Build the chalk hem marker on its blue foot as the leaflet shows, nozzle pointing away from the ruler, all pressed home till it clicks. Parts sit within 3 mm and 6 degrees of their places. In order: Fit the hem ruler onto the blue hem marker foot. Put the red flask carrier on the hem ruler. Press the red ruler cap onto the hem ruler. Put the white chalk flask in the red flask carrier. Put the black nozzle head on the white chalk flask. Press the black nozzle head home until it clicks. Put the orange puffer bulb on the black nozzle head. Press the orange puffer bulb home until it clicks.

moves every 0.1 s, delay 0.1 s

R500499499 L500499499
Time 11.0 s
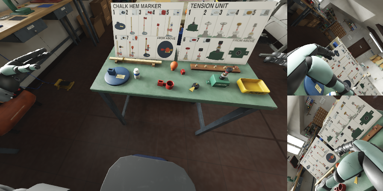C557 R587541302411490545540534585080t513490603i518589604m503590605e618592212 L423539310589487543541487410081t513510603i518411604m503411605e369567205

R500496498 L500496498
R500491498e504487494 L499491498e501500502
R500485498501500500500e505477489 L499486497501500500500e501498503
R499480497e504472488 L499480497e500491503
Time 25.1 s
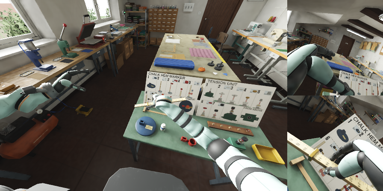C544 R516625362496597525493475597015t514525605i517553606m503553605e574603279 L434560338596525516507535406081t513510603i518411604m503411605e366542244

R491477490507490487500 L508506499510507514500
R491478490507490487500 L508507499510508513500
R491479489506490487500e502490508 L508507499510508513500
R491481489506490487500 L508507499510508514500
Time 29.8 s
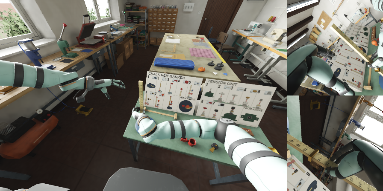C544 R494616340530540586405506531015t514525605i517553606m503553605e576586291 L462583344541589518419545464081t513510603i518411604m503411605e391513279

R501507498t501519494i500488496m501495499
R501508499t503534483i499477490m501489495
R501508499t506544472i498470484m501485492
R501508499t505543473i498470484m500485492
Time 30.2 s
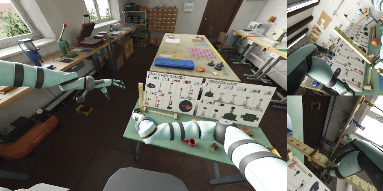C544 R494620340530540586405506531014t514527605i519553605m504553605e575587290 L462583344541589518419545464081t513510603i518411604m503411605e391513279

R501508499t505542473
R501506499
R501503499m501485493
R501503499
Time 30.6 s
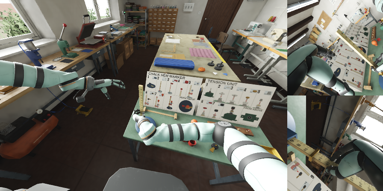C544 R494623340530540586405506531013t513527604i517553605m502553605e575589290 L462583344541589519419545464081t513510603i518411604m503411605e391513279

R501505500
R501506501
R502507501
R502507500
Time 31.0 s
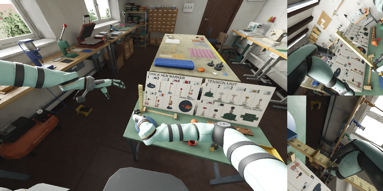C544 R494624341530540587405505531013t512527604i517553605m502553605e575589290 L462583344541589519419545464081t513510603i518411604m503411605e391514280

hold
R502502500
R502498499
R501495499e501495503
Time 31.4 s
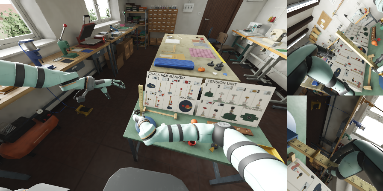C544 R494624340530540587405505531013t511527604i517553605m502553605e575590290 L462583344541589519419545464081t513510603i518411604m503411605e391514280

R500493499 L501498499
R500493499
hold
hold
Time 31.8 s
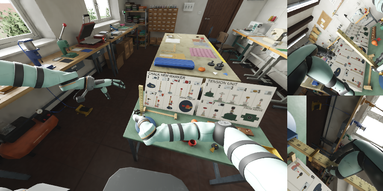C544 R494623339530541586405506531013t514527604i518553605m502553605e575588289 L462583343541589518419545464081t513510603i518411604m503411605e391513279

hold
R500497499t502534482i499477489m501489495
R500499499t500513496i499492498m501496499
Rt500499500i500501500m500501500
Ri501501500m500501500
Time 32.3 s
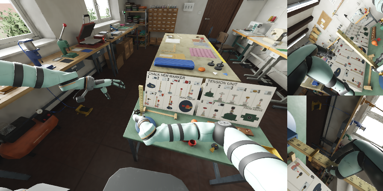C544 R494623340530540586405506531014t514527605i517553605m502553605e575589290 L462583343541589519419545464081t513510603i518411604m503411605e391513279

Rt500499500i501502500m499502500
Rt500499500i500502500m500503500
R501499498t499495499i500506500m500506500
Rt499490499i500509500m501509500
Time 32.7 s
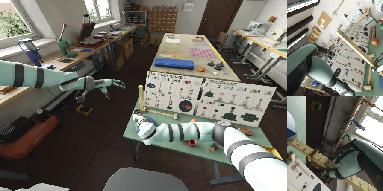C544 R494623340530540586405506531020t514523605i518556606m502556605e575588290 L462583344541589518419545464081t513510603i518411604m503411605e391513279

Ri500506500m501506500
Rt499495500
R500499497
R497498488t500499500i500501500m500502500
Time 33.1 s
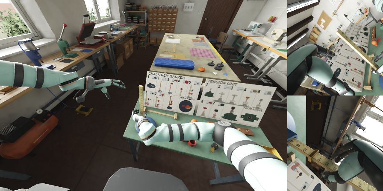C544 R494623340530540586405506531035t513515604i518563606m503563605e575589290 L462583344541589518419545464081t513510603i518411604m503411605e391513279

R494498478
R493499470500501502500
R496499466499502504500e496518487
R507498475497505509500e505515486
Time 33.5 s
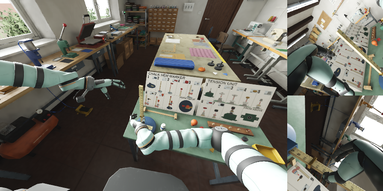C544 R491623329530542586405504531037t513514604i518564606m503564605e574594287 L462583343541589518419545464081t513510603i518411604m503411605e391513279

R518498487495508513500e515513485
R523499493494509514500e519512484
R524498496494510515500e520510484
R524498496494510515500
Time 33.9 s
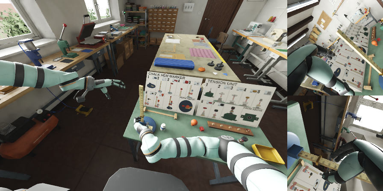C544 R499623324531554578410489543037t513514604i518564606m503565605e579600280 L462583344541589518419545464081t513510603i518411604m503411605e391513280

R524499495494510514500
R524498495494509515500
R524498495494509515500
R525499495494510515500e520503482
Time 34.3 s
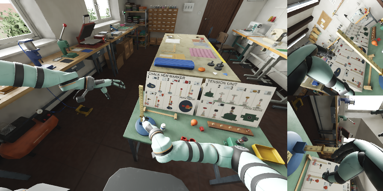C544 R509624322526569568422474557037t513514604i518564606m503565605e588604272 L462583344541589519419545464081t513510603i518411604m503411605e391513280

R525500496494510515500
R524501496494509514500
R524502495494509514500
R524502495494509515500
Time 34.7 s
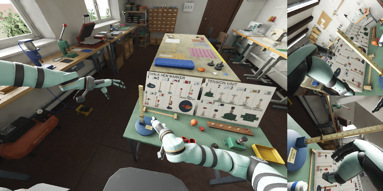C544 R519625320519580557438465570037t513514604i518564606m503565605e597605263 L462583344541589518419545464081t513510603i518411604m503411605e391513280

R525503495494510515500
R525504495494510515500e519496479
R525504495494509515500
R525504496494509514500
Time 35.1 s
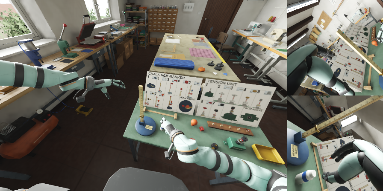C544 R530627318506588547458460581037t513514604i518564606m503565605e606604254 L462583344541589519419545464081t513510603i518411604m503411605e391514280

R525505496494510514500
R524505495494510515500
R524505495494509515500
R525505495494509515500
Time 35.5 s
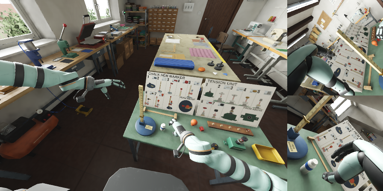C544 R540630316491592538480461590037t513514604i518564606m503565605e613602243 L462583344541589518419545464081t513510603i518411604m503411605e391514280

R525506495494509515500e514488480
R524507495494509514500e513487481
R524508495493509514500
R525510495493510515500
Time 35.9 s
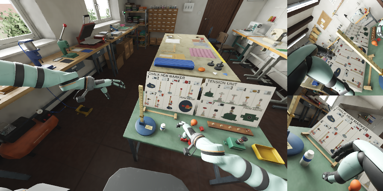C544 R550633314475592531500469595037t513514604i518564606m503565605e620596234 L462583344541589519418545464081t513510603i518411604m503411605e391514280

R525511495494510515500
R525511495494509514500
R524512495494509514500
R524513495494509515500
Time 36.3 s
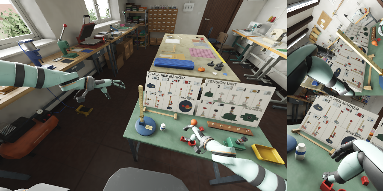C544 R561638312458587526520481596037t513514604i518564606m503565605e623592225 L462584344541589519418545464081t513510603i518411604m503411605e391514280

R523513495494509514500
R520511495495508512500
R517509496496507510500
R512507497497505507500
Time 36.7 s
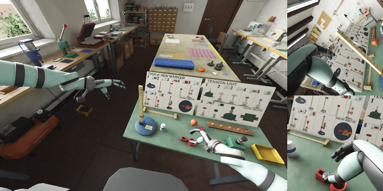C544 R570644310444579525535495594037t513514604i518564606m503565605e625589219 L462584344541589519418545464081t513510603i518411604m503411605e391514280

R508504498498503504500
R504501498499502502500
hold
hold
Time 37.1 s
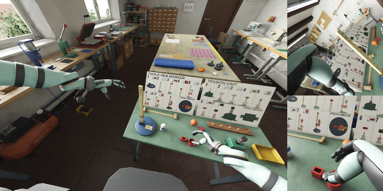C544 R573646310441576525539500592037t513514604i518564606m503565605e625588217 L462584344541589519418545464081t513510603i518411604m503411605e391514280

hold
hold
hold
R498499500
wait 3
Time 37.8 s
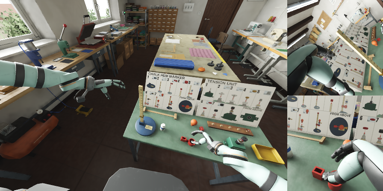C544 R573646310441576525539500592037t513514604i518564606m503565605e625588217 L462584344541589519418545464081t513510603i518411604m503411605e391514280

R493504501t500503500i500497499m500499500
R487511504t500512498i500491498m500496499e493514508
R485516506t500503500i500497500m500499500e490518510
R484518507500499500500t500512498i500492499m500495499e486521509
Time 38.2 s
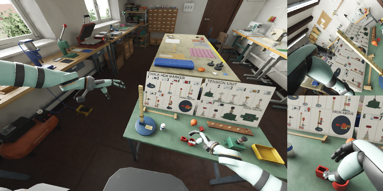C544 R569649312441576525539500592028t513519604i518559604m503563605e623591219 L462583344541589519418545464081t513510603i518411604m503411605e391513280

R487517505t500496501i500504501m500499500e487518506
R492515502
R496512500
R498509500
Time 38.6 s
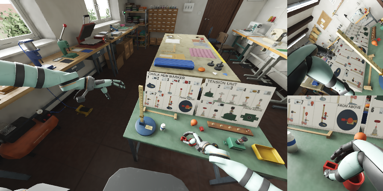C544 R564657314440576525538500592029t513519604i518560605m503561605e618599221 L462584344541589519418545464081t513510603i518411604m503411605e391514280

R499504500
hold
R500499499
hold
Rt500507500i500494500m500493500
Rt501510500i500491500m500491500
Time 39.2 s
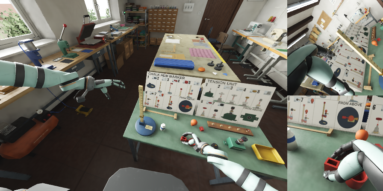C544 R564660314441577525538500592031t513517604i518562605m503561605e616601221 L462584344541589519418545464081t513510603i518411604m503411605e391514280

hold
Ri500495500m500496500
Rt500504500m500497500
Rt500507499i500496499m500496500
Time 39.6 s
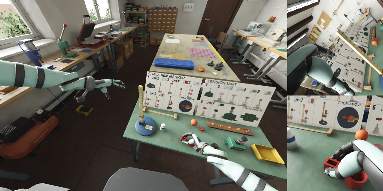C544 R564660314441577525538500592016t514525605i518554606m503554605e616601222 L462584344541589519418545464081t513510603i518411604m503411605e391514280

Rt500509499i500495499m501495500
Rt500511498i500494498
Rt500513497i499493498m501494498
Rt500514495i499492497
